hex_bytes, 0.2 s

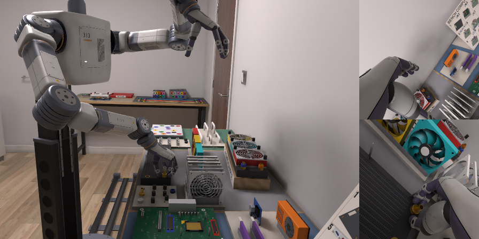R -46 454 997, 0 100 0, 98 0 21, 23, tips 15 28 124, 24 66 125, 6 66 125, -10 40 66, -21 39 60. L 81 -16 883, 0 100 0, -92 0 39, 96, tips 15 12 123, 21 -106 124, 4 -106 125, -13 -107 122, -28 -104 102. Base. Camera 1299, 1 22 97, 100 -3 0

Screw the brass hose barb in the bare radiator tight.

8048047E1800800800D9380183E8008017C88018017CE800800800800800800800800800800800800800000800800800800800800800800800800800800800800800800800800
